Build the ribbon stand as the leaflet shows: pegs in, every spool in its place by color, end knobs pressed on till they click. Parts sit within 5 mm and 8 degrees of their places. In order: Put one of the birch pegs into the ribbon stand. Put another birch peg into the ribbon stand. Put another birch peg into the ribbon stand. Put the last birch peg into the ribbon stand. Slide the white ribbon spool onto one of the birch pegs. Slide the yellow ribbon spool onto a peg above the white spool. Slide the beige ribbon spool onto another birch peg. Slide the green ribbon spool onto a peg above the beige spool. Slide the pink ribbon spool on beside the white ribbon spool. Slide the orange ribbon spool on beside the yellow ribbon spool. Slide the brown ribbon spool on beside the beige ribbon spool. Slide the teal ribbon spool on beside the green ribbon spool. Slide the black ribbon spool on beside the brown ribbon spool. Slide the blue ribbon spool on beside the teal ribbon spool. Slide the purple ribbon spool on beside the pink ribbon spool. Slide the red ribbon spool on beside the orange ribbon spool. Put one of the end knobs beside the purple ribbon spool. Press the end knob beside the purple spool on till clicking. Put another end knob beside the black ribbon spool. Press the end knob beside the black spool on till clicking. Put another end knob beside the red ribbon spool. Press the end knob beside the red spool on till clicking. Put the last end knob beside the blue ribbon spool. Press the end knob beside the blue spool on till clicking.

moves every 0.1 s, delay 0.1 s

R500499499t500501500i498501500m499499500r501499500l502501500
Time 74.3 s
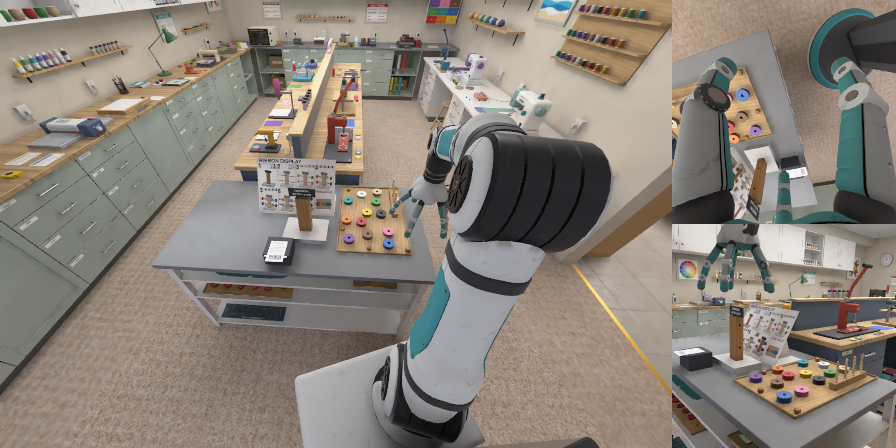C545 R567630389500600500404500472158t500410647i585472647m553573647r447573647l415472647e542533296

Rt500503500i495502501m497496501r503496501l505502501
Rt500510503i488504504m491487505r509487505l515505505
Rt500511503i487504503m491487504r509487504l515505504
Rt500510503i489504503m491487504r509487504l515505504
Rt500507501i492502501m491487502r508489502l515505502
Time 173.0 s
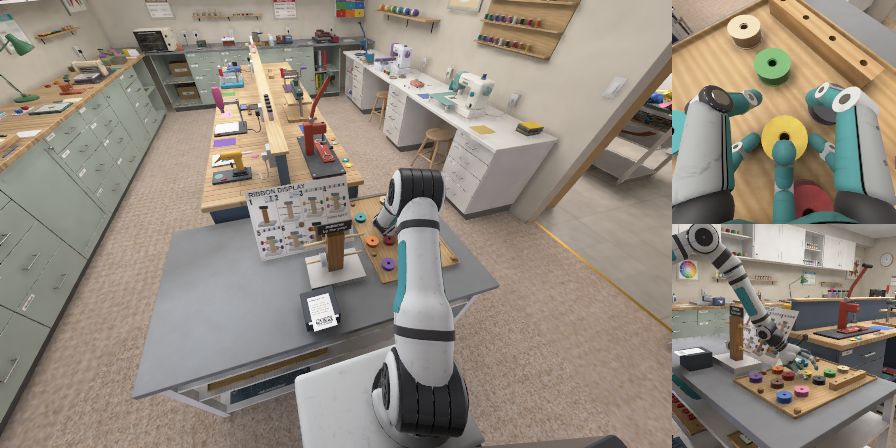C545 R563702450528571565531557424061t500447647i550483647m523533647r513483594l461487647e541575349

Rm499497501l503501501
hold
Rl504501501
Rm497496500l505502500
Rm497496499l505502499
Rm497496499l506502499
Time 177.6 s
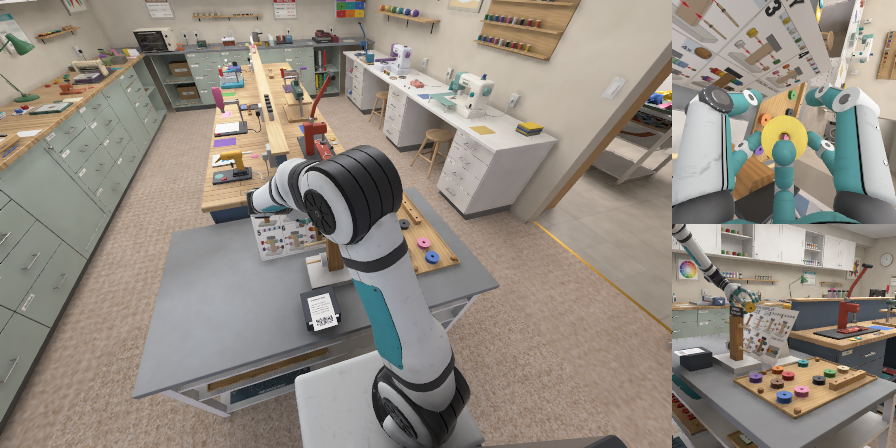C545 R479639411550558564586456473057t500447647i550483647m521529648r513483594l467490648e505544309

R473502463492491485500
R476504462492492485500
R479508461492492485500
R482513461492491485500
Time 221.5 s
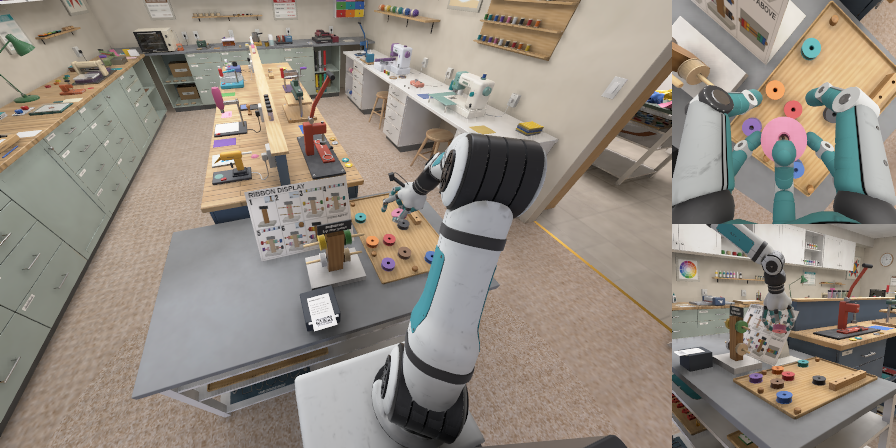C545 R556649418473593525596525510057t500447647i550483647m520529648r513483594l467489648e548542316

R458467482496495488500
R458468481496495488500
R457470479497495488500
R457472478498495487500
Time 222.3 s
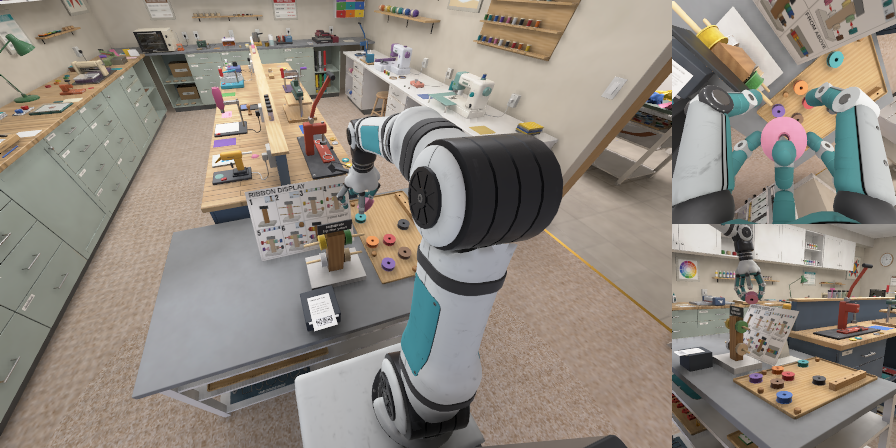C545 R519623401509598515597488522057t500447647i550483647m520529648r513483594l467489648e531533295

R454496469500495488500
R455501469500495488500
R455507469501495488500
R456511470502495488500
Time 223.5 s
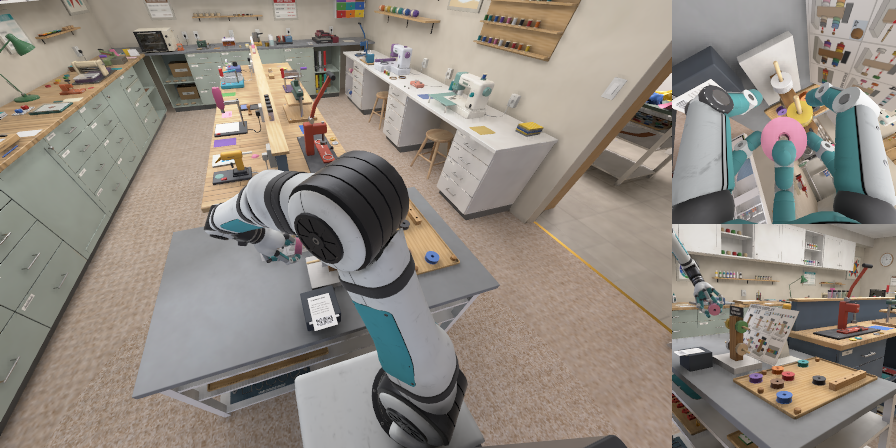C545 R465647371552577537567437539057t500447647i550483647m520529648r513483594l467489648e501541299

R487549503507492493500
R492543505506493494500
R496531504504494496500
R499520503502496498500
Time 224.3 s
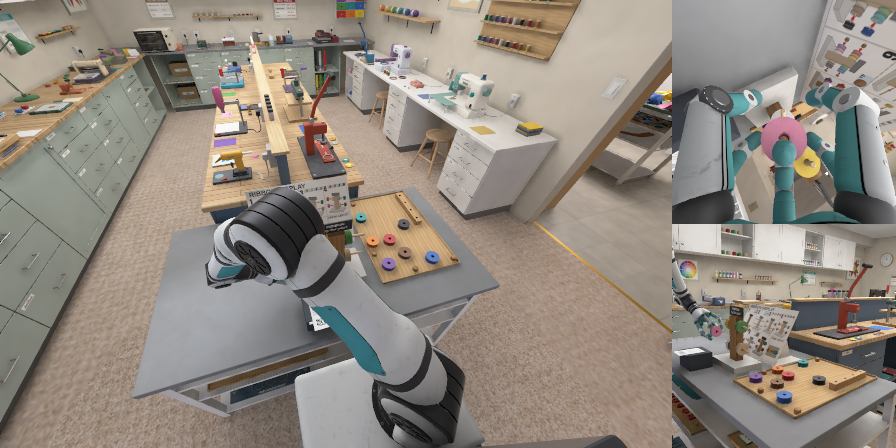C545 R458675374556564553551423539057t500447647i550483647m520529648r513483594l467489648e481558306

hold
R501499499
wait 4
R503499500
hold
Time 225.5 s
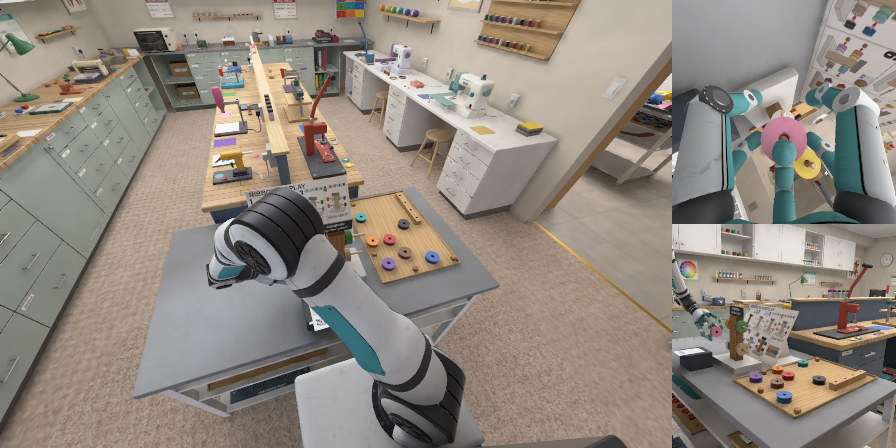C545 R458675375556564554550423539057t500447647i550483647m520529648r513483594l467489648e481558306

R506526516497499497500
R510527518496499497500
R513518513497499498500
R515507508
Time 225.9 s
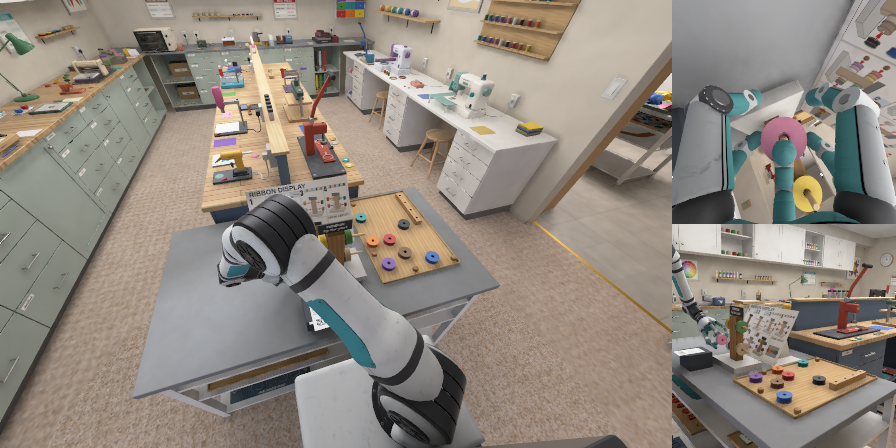C545 R461687381558564551546423544057t500447647i550483647m520529648r513483594l467489648e477566312

R515501504
R514499503
R515498503
R517498503
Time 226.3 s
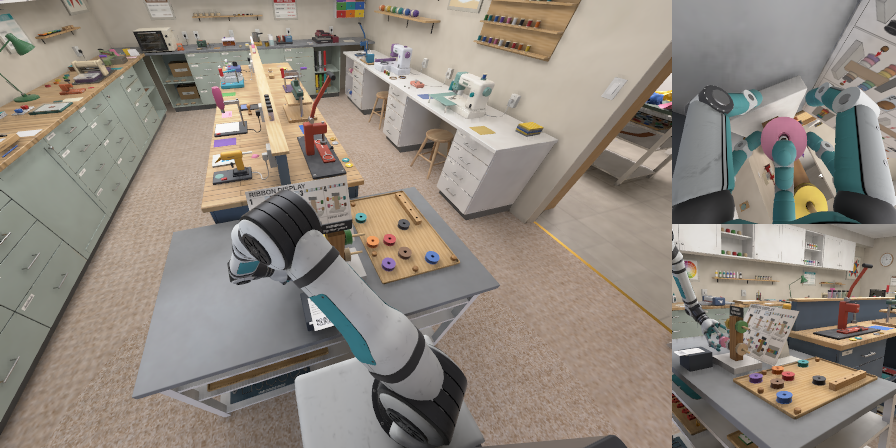C545 R467688384558564551546423544057t500447647i550483647m520529648r513483594l467489648e479566315

R523498505
R528498506
R525498504
R517498502
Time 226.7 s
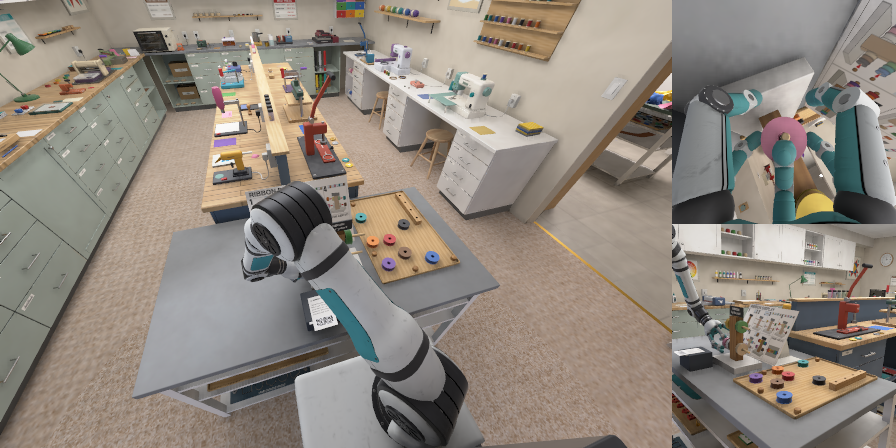C545 R477687386558564551546423544057t500447647i550483647m520529648r513483594l467489648e483563317

R509499501
hold
hold
R502499500
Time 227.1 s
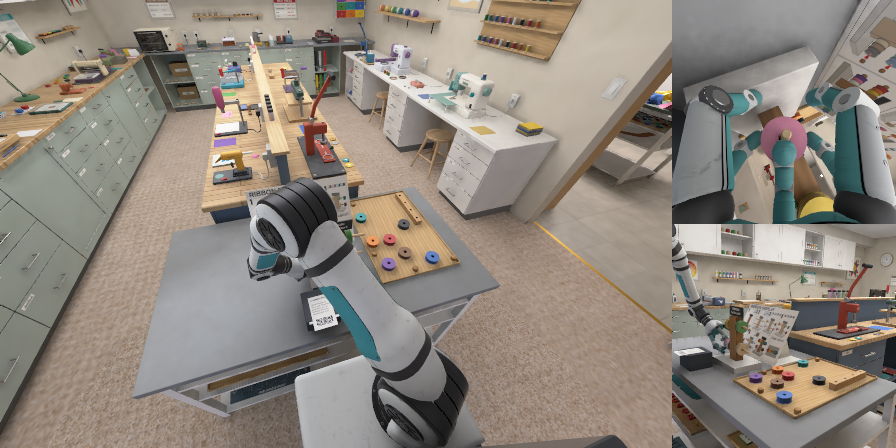C545 R480687386558564551546423544057t500447647i550483647m520529648r513483594l467488647e486562318

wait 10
Rm502503500l496499500
hold
hold
Rm502503500l496499500
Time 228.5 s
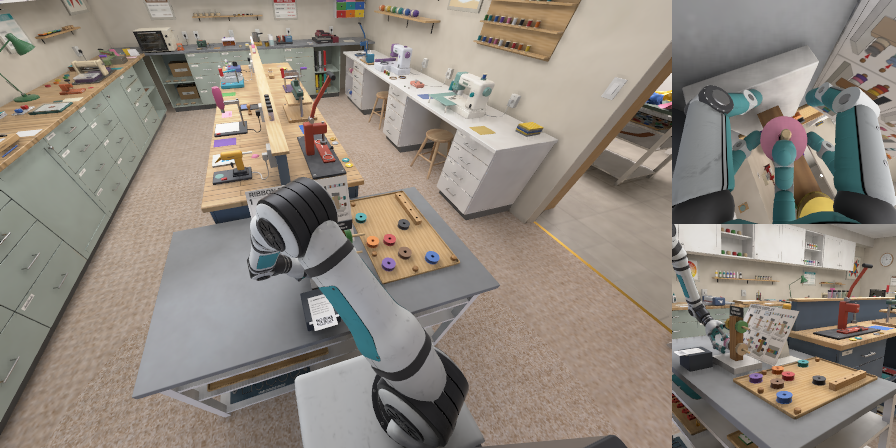C545 R480687387558564551546423544058t500447647i550483647m522531648r513483594l465487647e486562318

hold
Rm501501499l498500499
hold
hold
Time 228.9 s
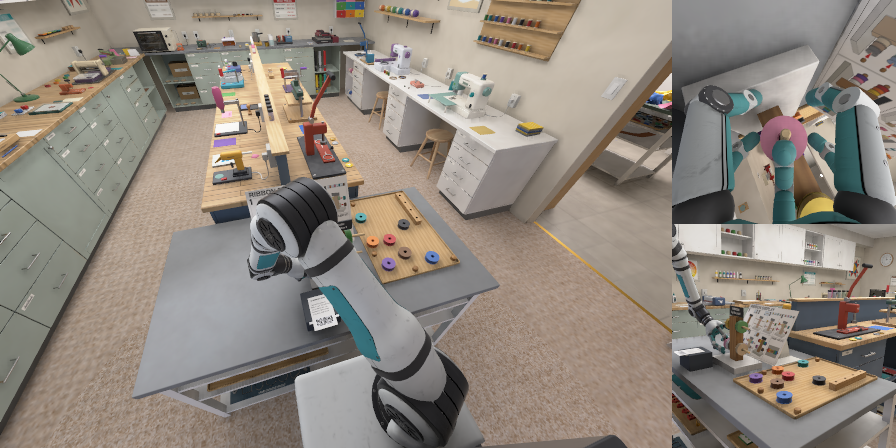C545 R480687387558564551546423544060t500447647i550483647m523533647r513483594l462487647e485562318

Rm501500500
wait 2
R495494495
R489490491
R485488489499500500500
R483489487497500501500
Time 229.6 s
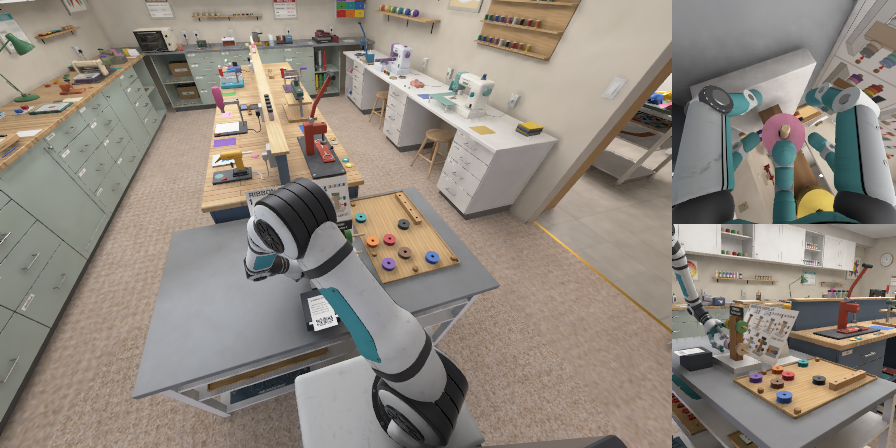C545 R477685385558564551546423544060t500447647i550483647m524533647r513483594l462487647e485561316

R479488480493499502500
R477486473489500502500
R484481467486501502500
R495478463483503502500
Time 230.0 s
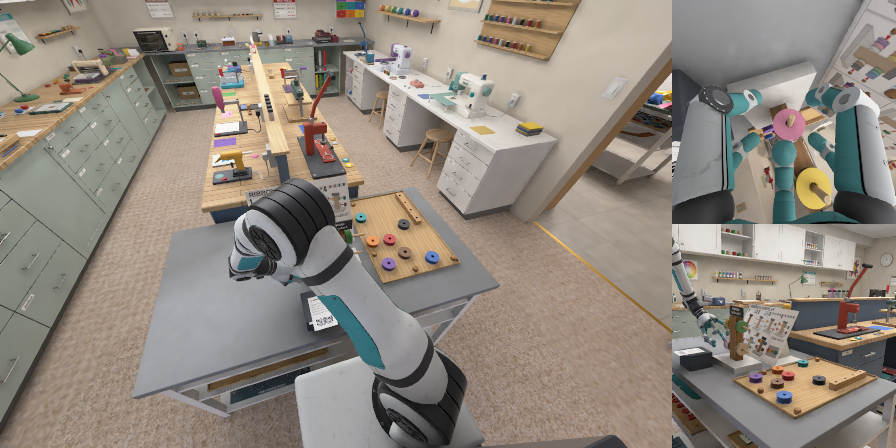C545 R468680376556569545547429552060t500447647i550483647m524533647r513483594l462487647e485557310

R510477463482504502500
R523477466482505502500
R534478470482505501500
R540479474482506501500
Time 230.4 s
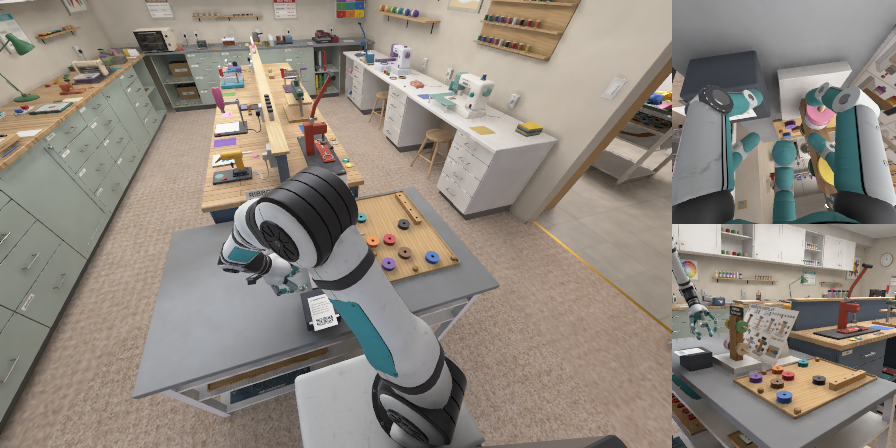C545 R471671360555580524551445566060t500447647i550483647m524533647r513483594l462487647e493547304

R543480476483506500500
R544480478484505500500
R543482479486505500500
R539484481487505500500
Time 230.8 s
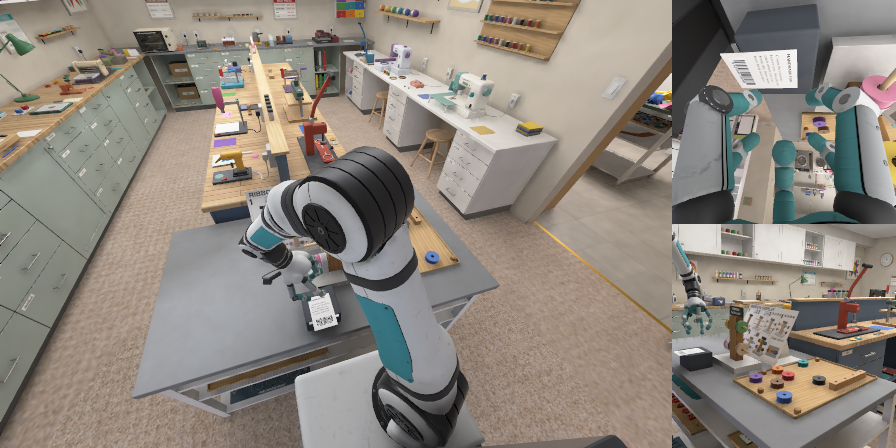C545 R485664350555583502556461573060t500447647i550483647m524533647r513483594l462487647e507539300

R530488486490504500500
R521492490493503500500
R511496494
R505498498
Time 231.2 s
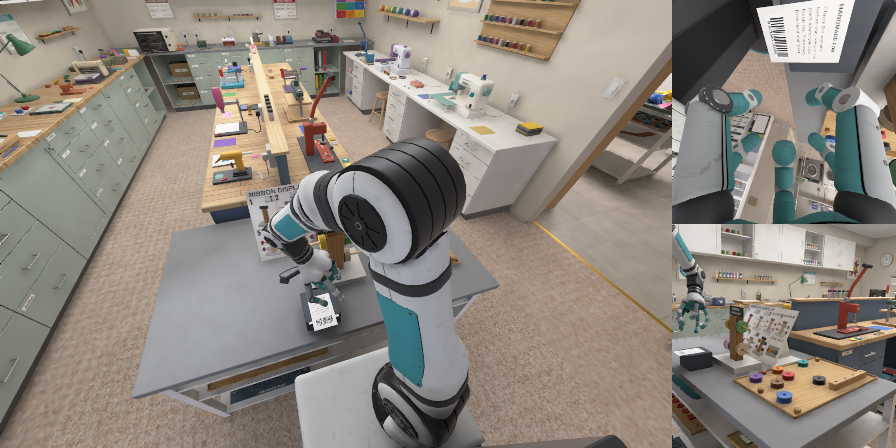C545 R499658343554583485561474575060t500447647i550483647m524533647r513483594l462487647e515536297

hold
hold
hold
B500494500
B500485500
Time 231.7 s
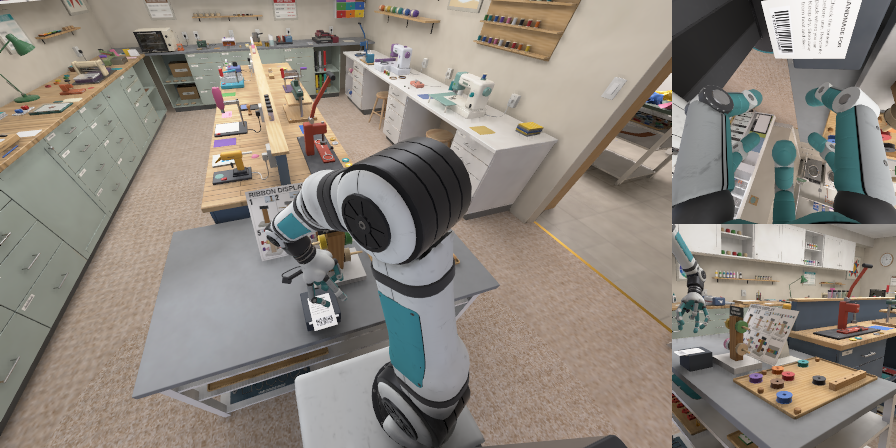C545 R501657342554582483562475575060t500447647i550483647m524533647r513483594l462487647e516535296

B500474500
B500464500
B500456500
B500448500
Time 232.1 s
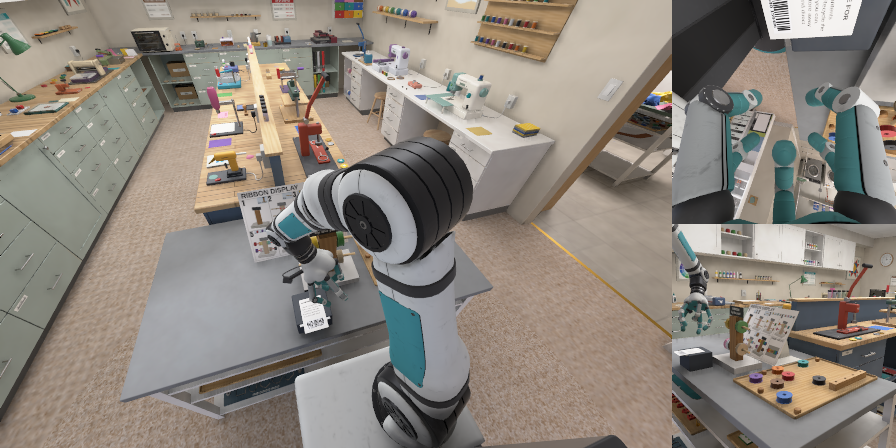C545 R502657342554582483562475575060t500447647i550483647m524533647r513483594l462487647e517535297

B500442500
B501437499
B501435499
B500434500
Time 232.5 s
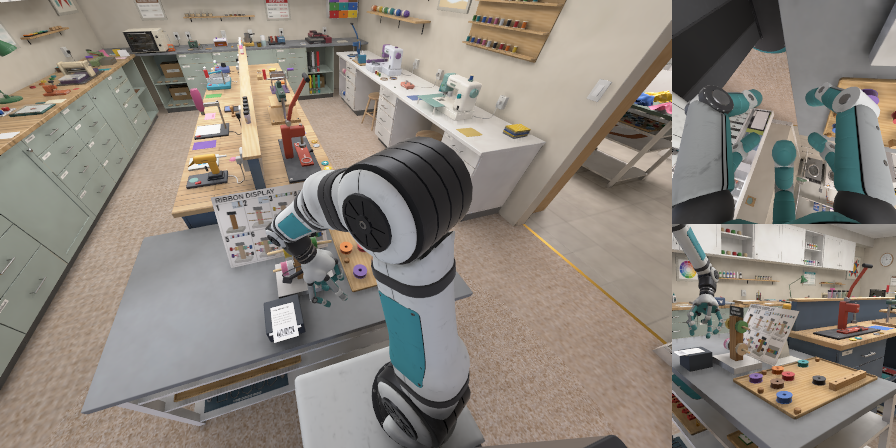C545 R502657342554582483562475575060t500447647i550483647m524533647r513483594l462487647e516535297

B500434500
B500436500
B500441499
B500447499
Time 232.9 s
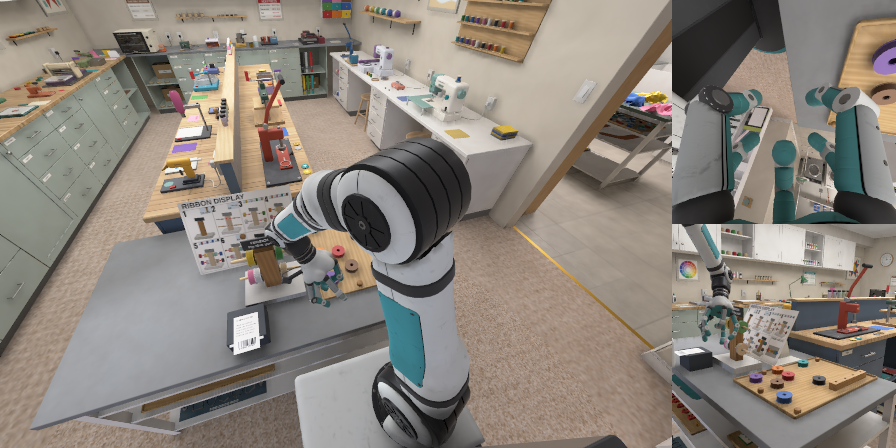C545 R501657342554582483562475575060t500447647i550483647m524533647r513483594l462487647e515535296

B500453500
B500462500
B500472500
B500482500
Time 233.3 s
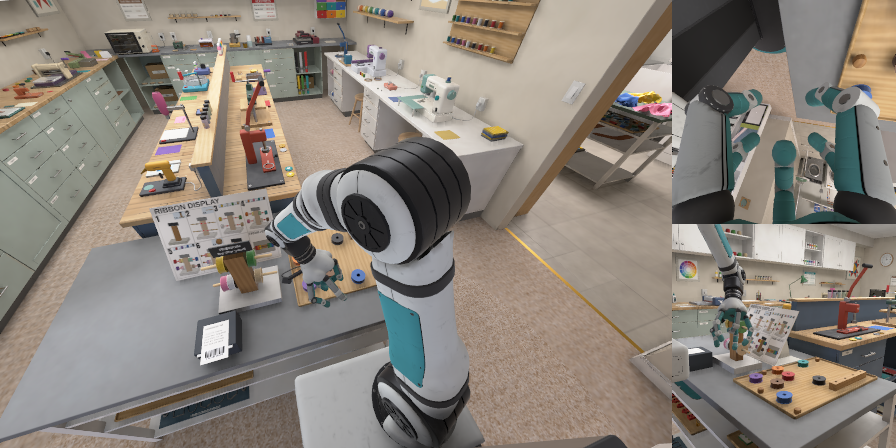C545 R501657342554582483562475575060t500447647i550483647m524533647r513483594l462487647e517536297

B500492500
hold
hold
R497502506499500503500
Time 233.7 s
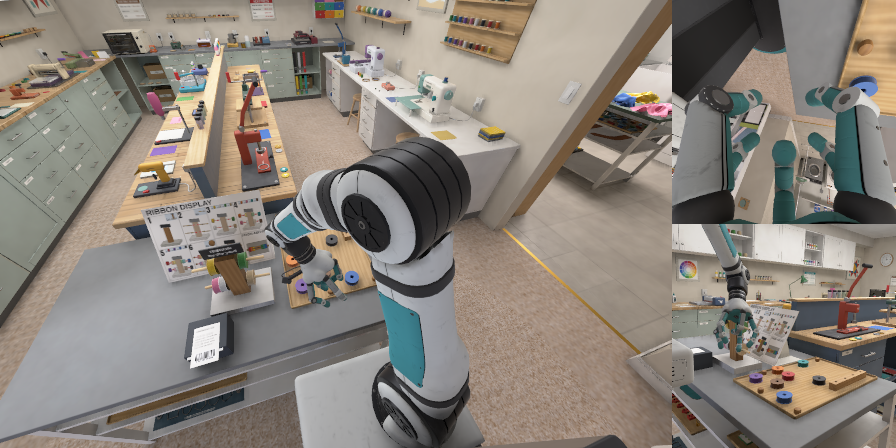C545 R501657342554582483562475575060t500447647i550483647m524533647r513483594l462487647e515536296

R493504514497499507500
R488507522495498511500
R483510527494498514500
R481512531494498515500
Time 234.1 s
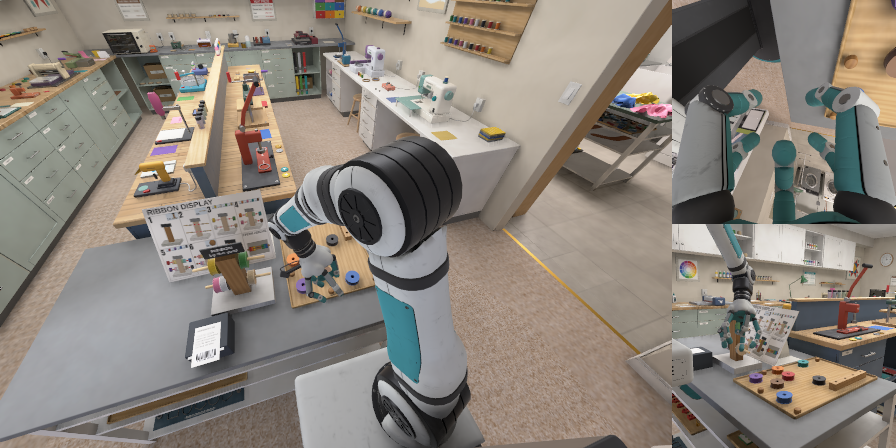C545 R497659347546586480562484577060t500447647i550483647m524533647r513483594l462487647e515537300

R480513532494498516500
R480513531495498517500
R481512531495497518500
R482512530495497518500
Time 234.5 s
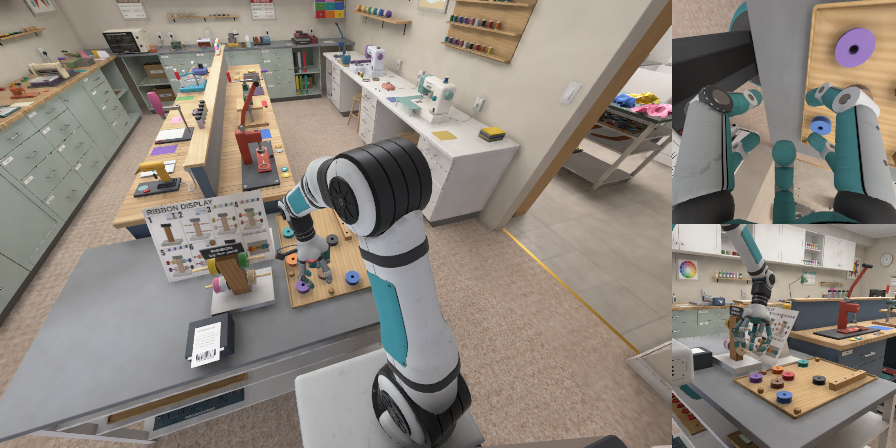C545 R487665361526593472561506579060t500447647i550483647m524533647r513483594l462487647e513542311

R482513530495497518500
R483513529496498518500
R484513528496498518500
R485513527496498518500
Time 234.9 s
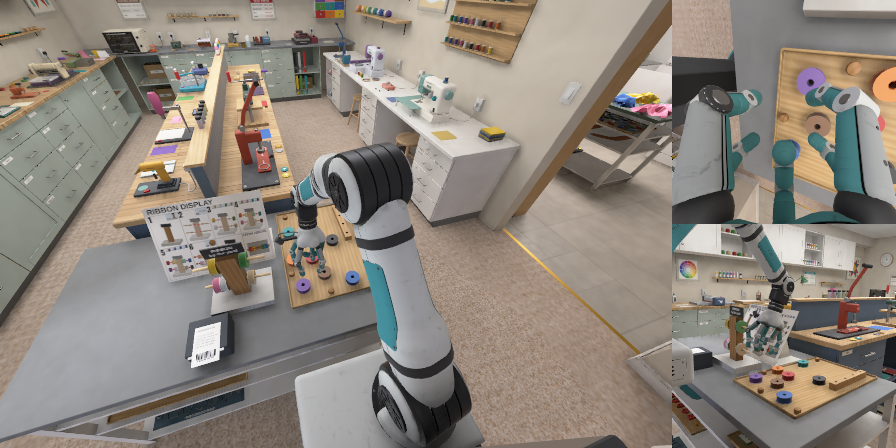C545 R478671374502594466553528580060t500447647i550483647m524533647r513483594l462487647e512550323

R485513526497498518500
R486513525497498518500
R486513525498498518500
R487513524498498518500
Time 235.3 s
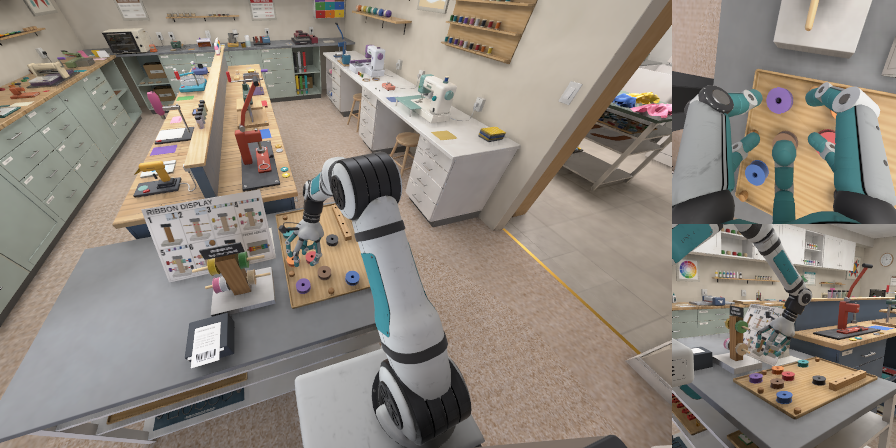C545 R471677386479589460541545579060t500447647i550483647m524533647r513483594l462487647e513560335

R487513522498498518500
R488513521498499519500
R489513520499499519500
R490512518499499517500
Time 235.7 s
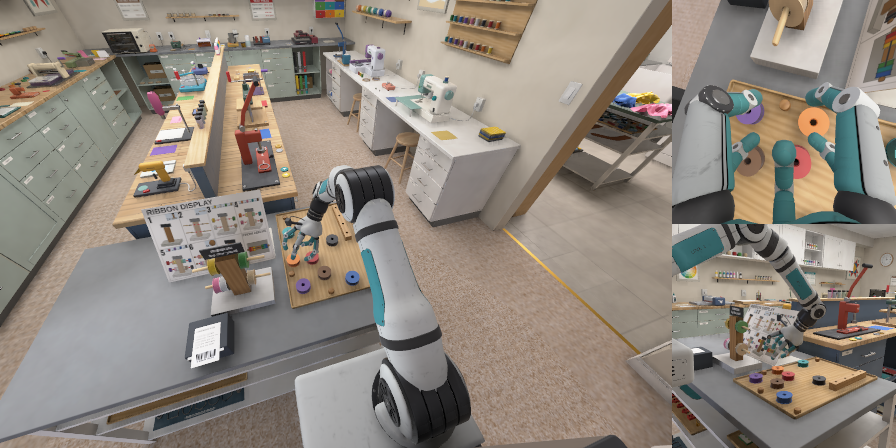C545 R464683396457579456524557579060t500447647i550483647m524533647r513483594l462487647e514573345

R491511515499499515500
R493508510500500512500
R496504506501501508500
R498501502500500505500
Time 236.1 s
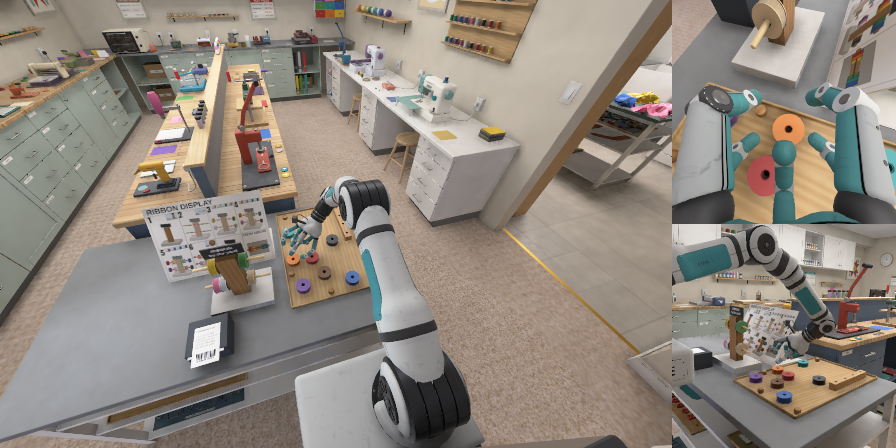C545 R459688403442567454510562578060t500447647i550483647m524533647r513483594l462487647e516585352

R500500501
R501500500
hold
hold
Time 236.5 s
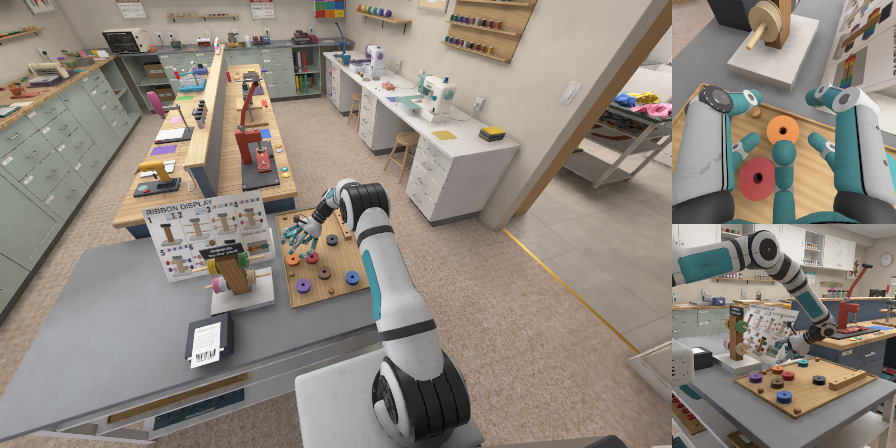C545 R458689404439564454507562578060t500447647i550483647m524533647r513483594l462487647e516588353

hold
hold
R495506495
R490513491501501501500
R491521491
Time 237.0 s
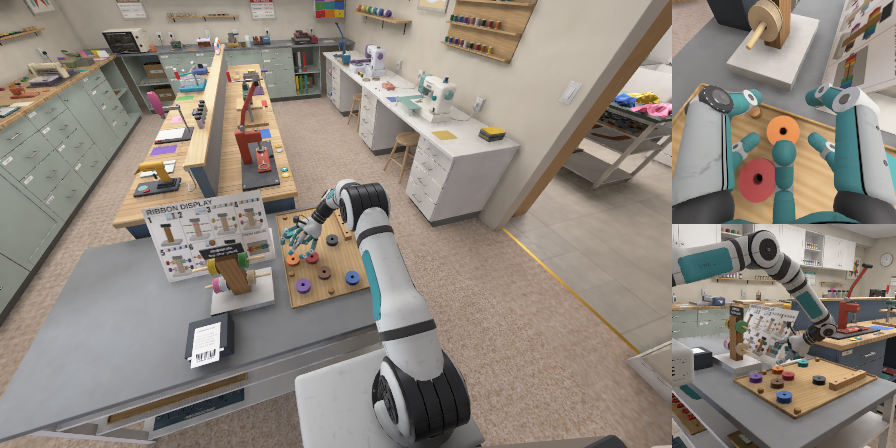C545 R457690403439565454507562578060t500447647i550483647m524533647r513483594l462487647e516588353

R495524494
R498521497
R500515499500500500500
R501507499
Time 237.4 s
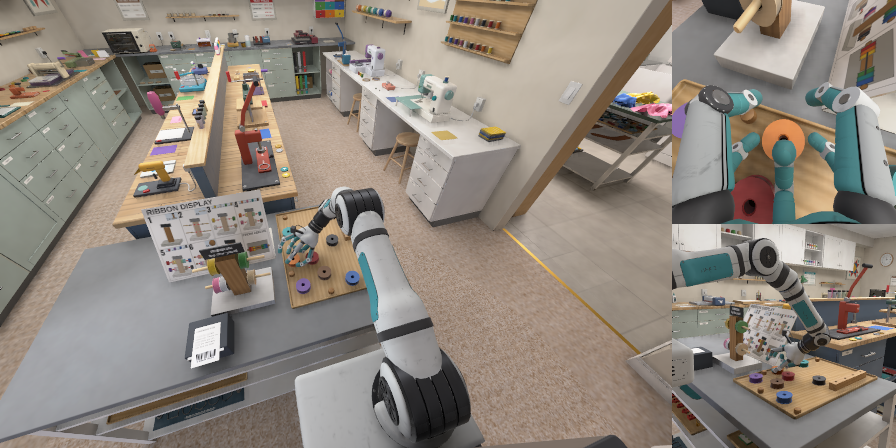C545 R454699401438564455507562578060t500447647i550483647m524533647r513483594l462487647e514593354

R501502499
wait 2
Rm498498501l503501501
hold
Rm498497501
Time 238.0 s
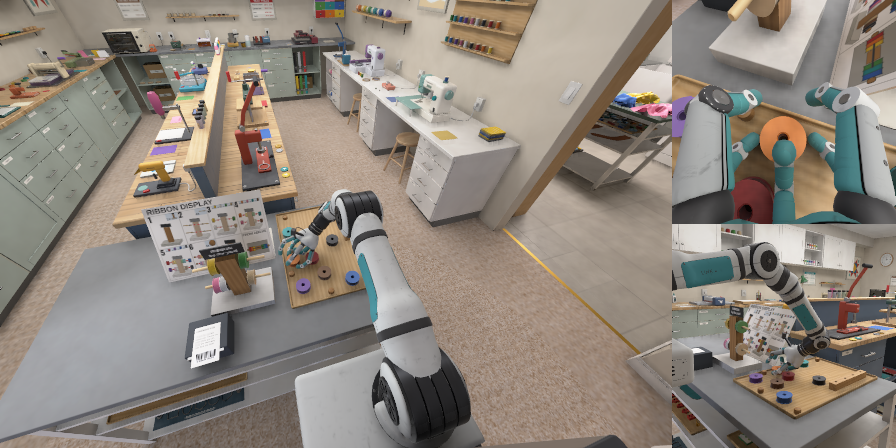C545 R454702401438564455507562578060t500447647i550483647m524533647r513483594l462487647e514595354

Rm497496500l504502500
Rm497496499l504502500
Rm497495499l504502500
Rm496495499l505502499
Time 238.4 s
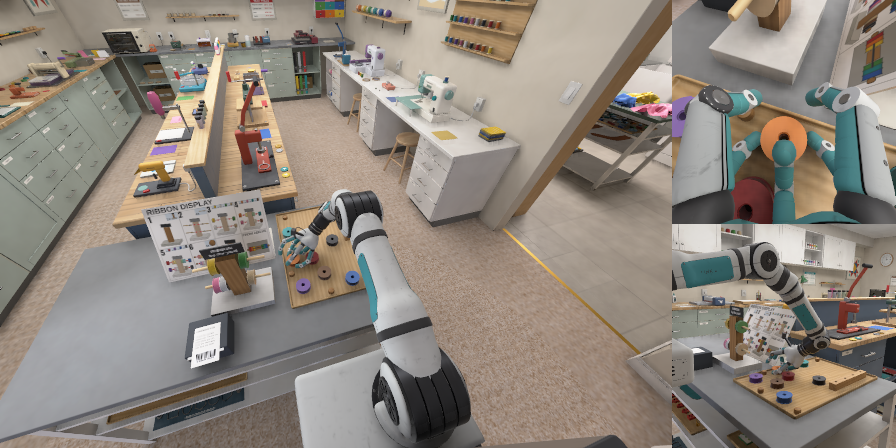C545 R454702401438564455507562578057t500447647i550483647m521529648r513483594l466489648e514595354

Rm496495498l506502498
Rm495495498l506503498
Rm494496498
Rl506504498
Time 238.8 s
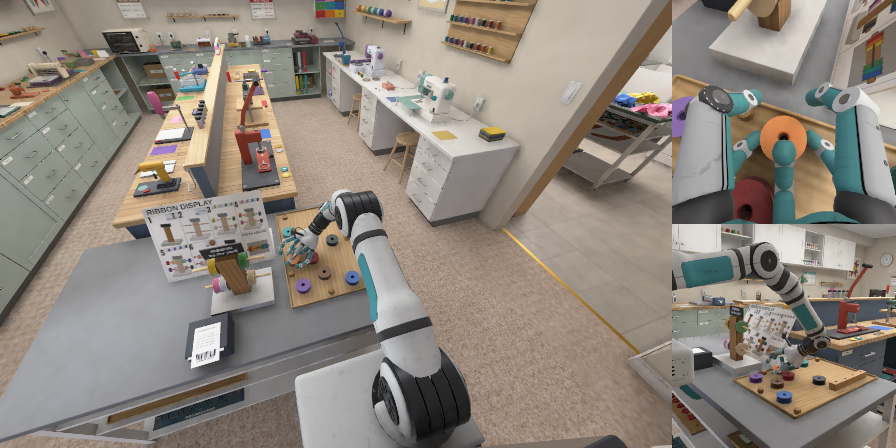C545 R454702401438564455507562578056t500447647i550483647m521527648r513483594l467488648e514595354

Rm493496498l506505498
R501498499
R501491499
R501483499
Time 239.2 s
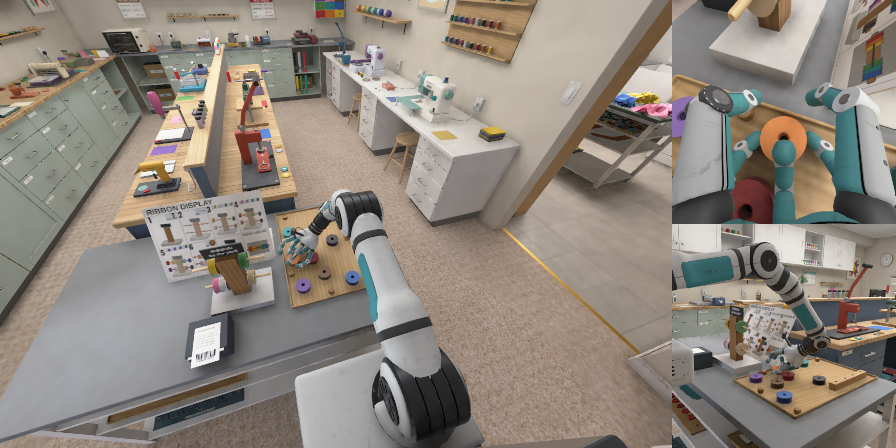C545 R454702401438564455507562578056t500447647i550483647m520528648r513483594l466489648e514594354

R502481499
R502482499
R501489500
hold
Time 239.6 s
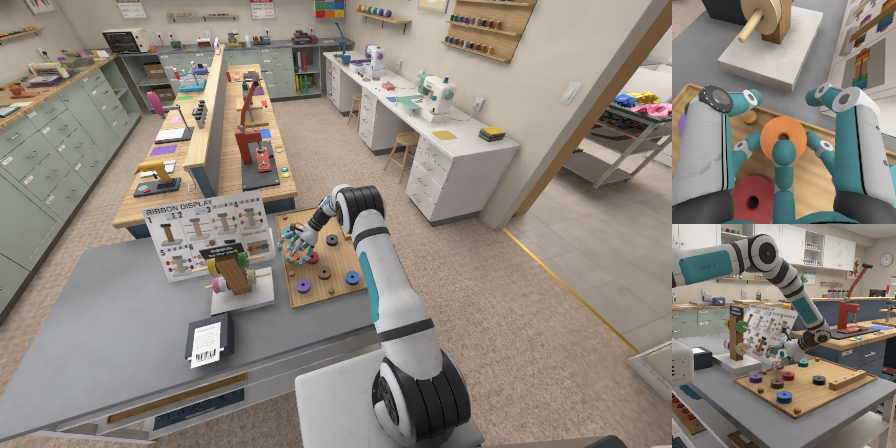C545 R454695401438564455507562578056t500447647i550483647m520528648r513483594l466489648e514589353

hold
hold
R502490497500500499500
R502481495501500496500
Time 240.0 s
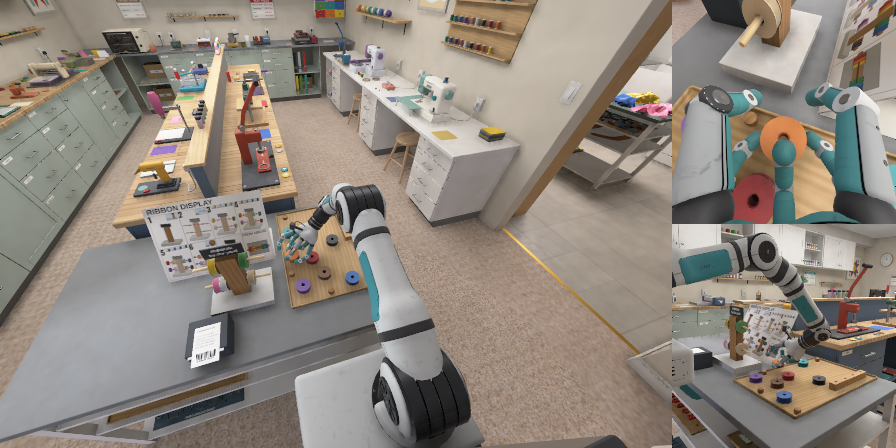C545 R454694401438564455507562578056t500447647i550483647m520528648r513483594l466489648e514589353

R504477492502501491500
R505479487502501487500
R506480484503501484500
R507482483504502483500
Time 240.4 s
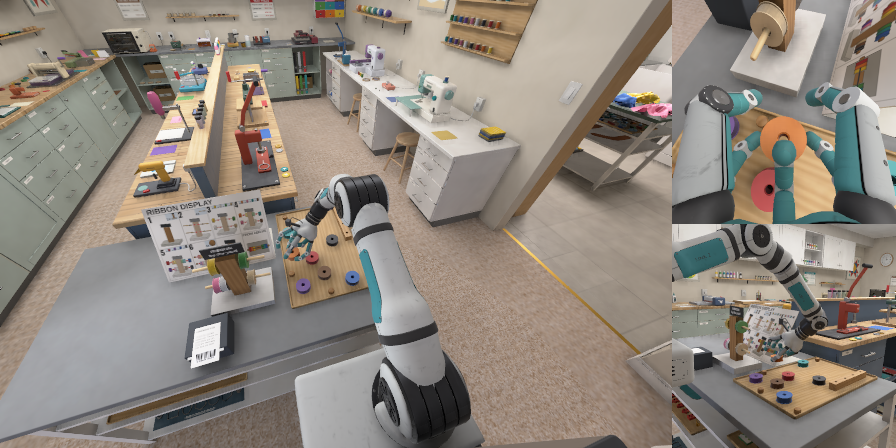C545 R456686398446572457515559580056t500447647i550483647m519528648r513483594l466489648e513578347

R507484481504502483500
R508485479504502482500
R509485478504502482500
R510485478504502483500
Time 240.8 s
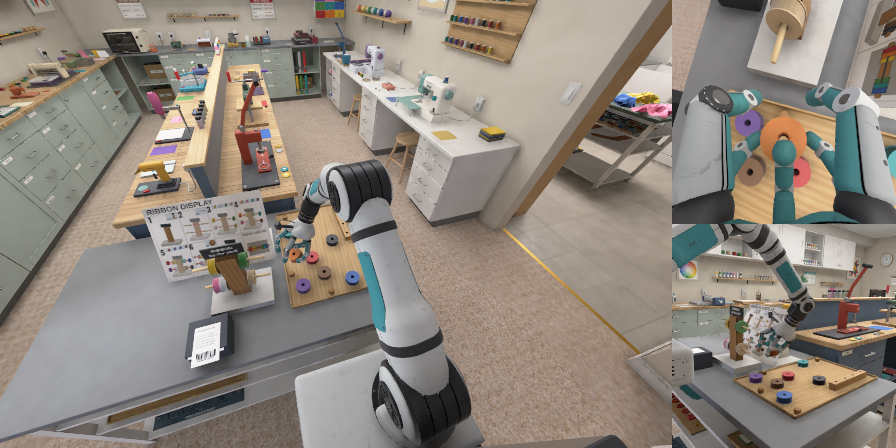C545 R459680390466587463532547582056t500447647i550483647m519528648r513483594l466489648e511563337

R511486477505502483500
R511486475506502483500
R511486474506503483500
R513486473506503484500
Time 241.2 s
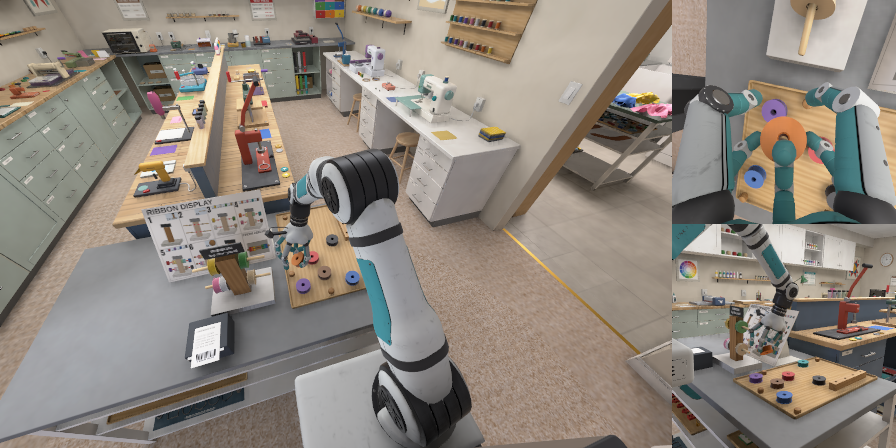C545 R464674380488595471546531584056t500447647i550483647m519528648r513483594l466489648e509553325

R514486473507503484500
R514486472507503484500
R515487471507503484500
R516487470507503484500
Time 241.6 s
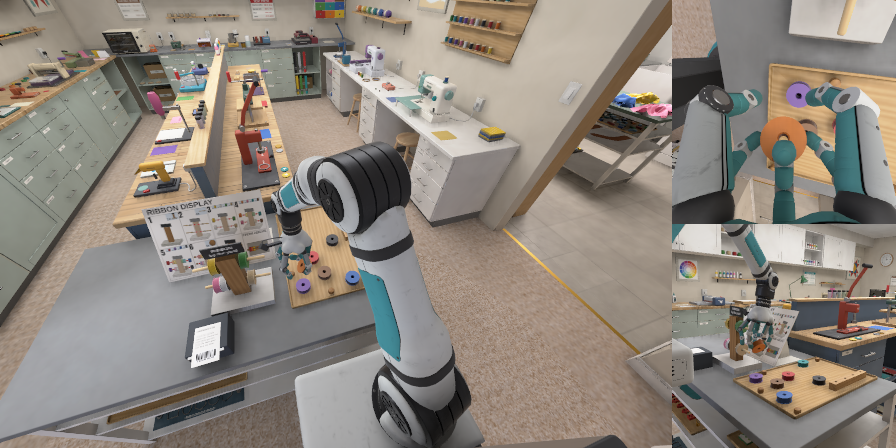C545 R470668369510598482555510583056t500447647i550483647m519528648r513483594l466489648e509545313

R517487470508503484500
R518487469509503484500
R519487468509503484500
R519488469509503485500
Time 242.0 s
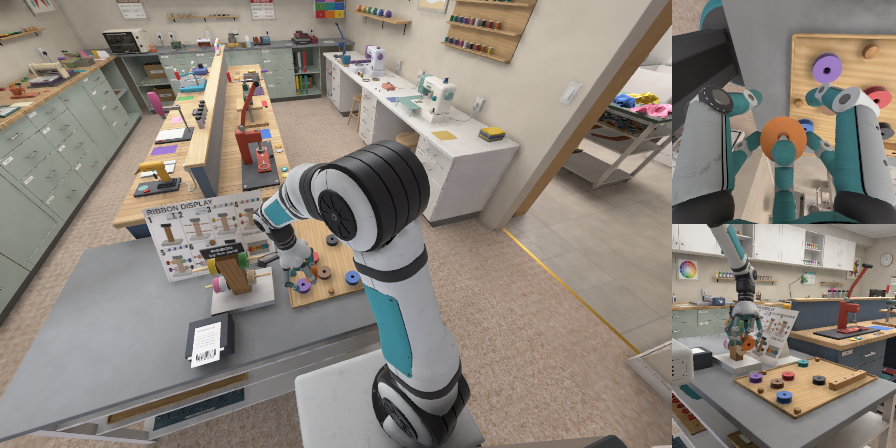C545 R478663356533594493558485580056t500447647i550483647m519528648r513483594l466489648e510539302

R520489471509503486500
R519489473508502487500
R515491479506502490500
R510494485504501494500
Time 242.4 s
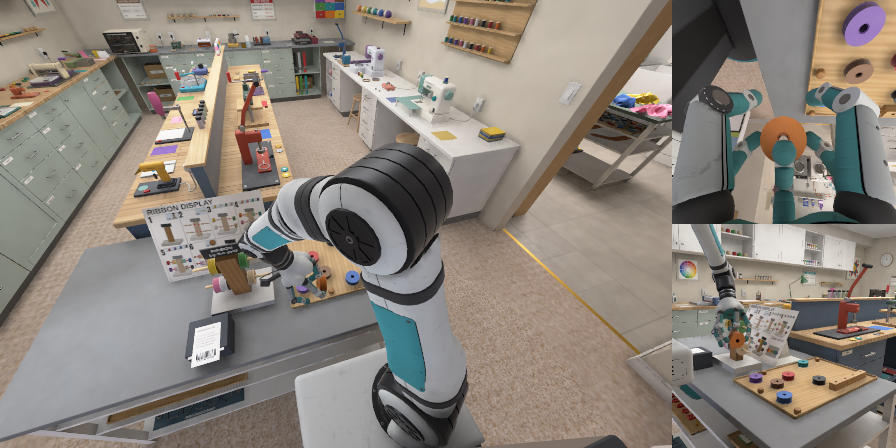C545 R486658344552585504556463574056t500447647i550483647m519528648r513483594l466489648e512536293

R506497492502501497500
hold
hold
hold
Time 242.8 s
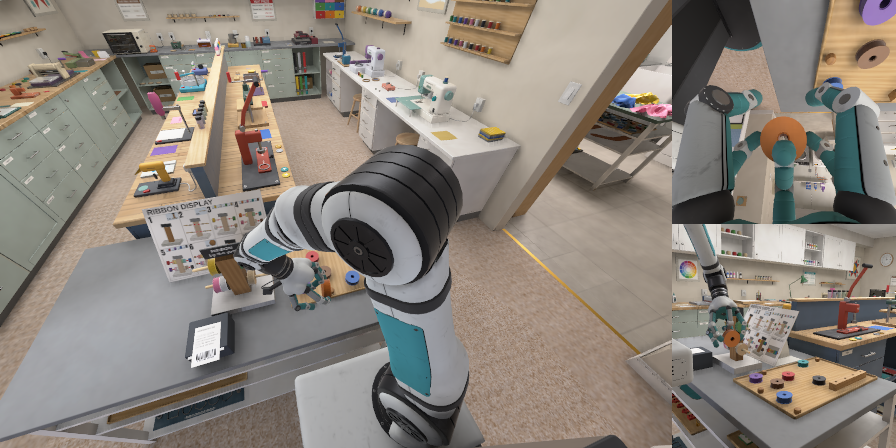C545 R489656340557582507554456572056t500447647i550483647m519528648r513483594l466489648e512535291

hold
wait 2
R502500500
hold
hold
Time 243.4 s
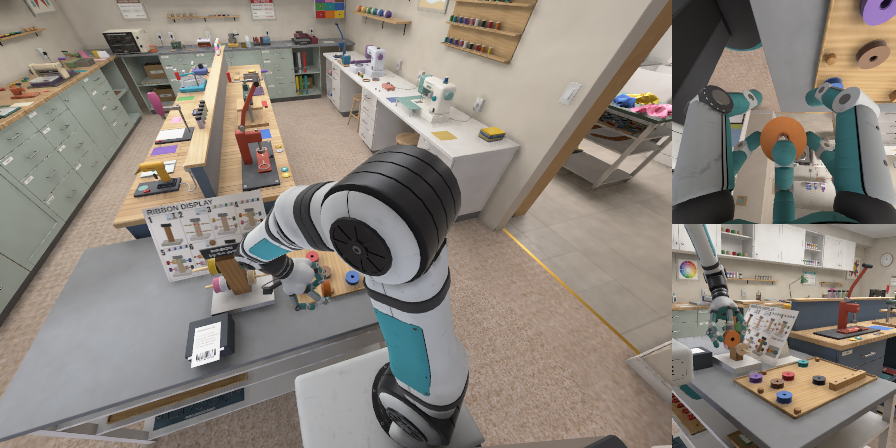C545 R489657340557582506554457572056t500447647i550483647m519528648r513483594l466489648e512535291

hold
B500501500
B500507500
B500517500
R499499499 B500526500
